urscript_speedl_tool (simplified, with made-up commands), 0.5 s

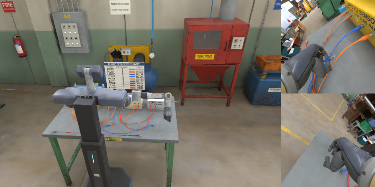R 240 1156 1429, 3 100 0, -9 0 -100, 9, tips 17 30 106, 18 64 108, 7 44 74, -10 40 66, -22 39 59. L -570 1179 1620, -4 100 4, 99 4 12, 0, tips 17 -37 105, 19 -59 107, 6 -44 63, -10 -42 56, -22 -42 51. Base. Camera 1232, -2 51 86, 100 3 0

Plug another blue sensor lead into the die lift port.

right: speedl(in_tool([0.000, 0.000, 0.000, 0.00, 0.00, 0.00]), a=5)
right: rq_move(232)
right: set_thumb([0.000, 0.000, 0.000])
right: set_index([0.000, 0.000, 0.000])
right: set_middle([0.000, 0.000, 0.000])
right: set_ring([0.000, 0.000, 0.000])
right: set_little([0.000, 0.000, 0.000])
left: speedl(in_tool([0.043, 0.037, -0.003, 0.00, 0.01, 0.29]), a=5)
left: rq_move(254)
left: set_thumb([0.000, 0.000, 0.000])
left: set_index([0.000, 0.000, 0.000])
left: set_middle([0.000, 0.000, 0.000])
left: set_ring([0.000, 0.000, 0.000])
left: set_little([0.000, 0.000, 0.000])
set_base([0.000, 0.000, 0.000])
